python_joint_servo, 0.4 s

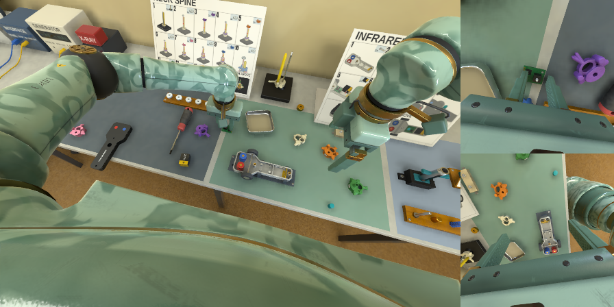R joints 96 46 -92 125 -126 107 -44, 380 -169 1005, -1 0 -100, -100 1 1, 110. L joints 77 26 -99 82 98 -84 84, 497 132 814, 1 0 -100, 0 100 0, 34. Torso joints 346. Base. Camera 124 16 1362, 43 11 -90, 25 -97 0
right.servo_j([1.671, 0.805, -1.600, 2.187, -2.192, 1.875, -0.775])
right.gripper.move(0.110)
left.servo_j([1.345, 0.452, -1.726, 1.432, 1.705, -1.460, 1.472])
left.gripper.move(0.034)
torso.move(0.346)
base.move(0.000, 0.000, 0.000)

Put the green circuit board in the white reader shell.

left.servo_j([1.346, 0.451, -1.725, 1.430, 1.707, -1.461, 1.470])
left.gripper.move(0.000)
